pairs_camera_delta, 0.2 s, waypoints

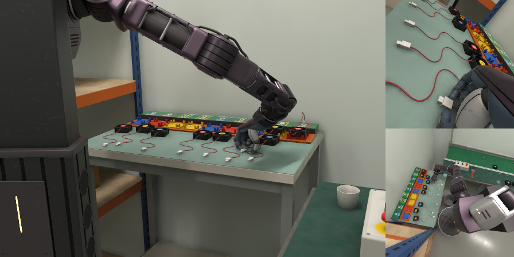R 153 71 1218, -10 97 20, -60 -22 77, 9, tips 14 23 90, 15 53 92, 5 36 62, -8 34 55, -18 33 50. Base. Camera 379, -3 -97 -25

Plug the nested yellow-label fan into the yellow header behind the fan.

position x=+0 y=+1 z=+2 rotation rx=+0.1 ry=-0.1 rz=+0.2 grip=-6 thumb thumb_x=+1 thumb_y=+4 thumb_z=+0 index index_x=+1 index_y=-5 index_z=+0 middle middle_x=+0 middle_y=+0 middle_z=+0 ring ring_x=+0 ring_y=+0 ring_z=+0 little little_x=-1 little_y=+0 little_z=+0 | base forward=+0 left=+0 turn_left=+0.0
